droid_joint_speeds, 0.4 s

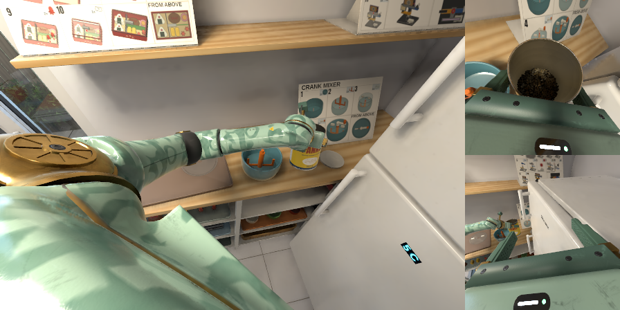R joints 27 74 33 135 -109 87 -19, 359 -306 611, 83 47 -29, 54 -80 25, 110. L joints 49 25 -55 94 38 -84 -89, 608 139 209, 75 -2 -66, 13 -97 18, 100. Torso joints 471. Base. Head 40 49. Camera 89 50 646, 50 42 -75, 64 -77 0

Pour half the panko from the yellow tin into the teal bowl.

[0.00, 0.00, 0.00, 0.00, 0.00, 0.00, 0.00, 0.00, -0.43, 0.30, 0.25, 0.82, 0.44, -0.48, 0.64, 0.18, 0.000, 0.000, 0.000, 0.000, 0.00, 0.00]
